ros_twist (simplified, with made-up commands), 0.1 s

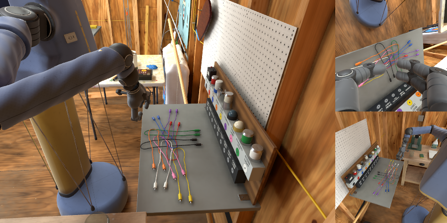R 543 -164 278, -2 48 -88, 4 88 47, 21, tips 0 -22 159, 15 21 160, -15 21 160. Base. Camera 874 -969 837, -21 81 -54, 97 26 1

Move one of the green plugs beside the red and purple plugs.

twist: {linear: {x: -0.002, y: 0.080, z: -0.009}, angular: {x: -0.12, y: -0.06, z: 0.19}}
gripper: {position: 0.021}
thumb: {thumb_x: 0.000, thumb_y: 0.000, thumb_z: 0.000}
index: {index_x: 0.000, index_y: 0.000, index_z: 0.000}
middle: {middle_x: 0.000, middle_y: 0.000, middle_z: 0.000}
cmd_vel: {linear: {x: 0.000, y: 0.000}, angular: {z: 0.00}}
